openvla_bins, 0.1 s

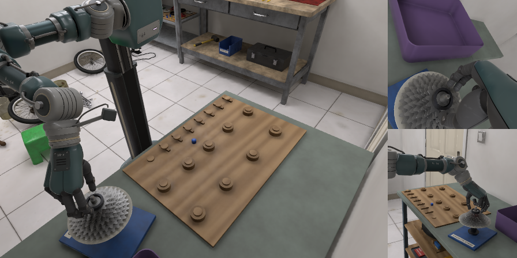R -241 159 578, 9 72 68, 6 68 -73, 44, tips 15 17 124, 24 76 125, 6 76 125, -10 40 66, -21 39 60. Base. Camera 653, -4 -74 -67

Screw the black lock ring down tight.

128 128 128 128 128 128 119 128 128 128 128 128 128 128 128 128 128 128 128 128 128 128 128 128 128
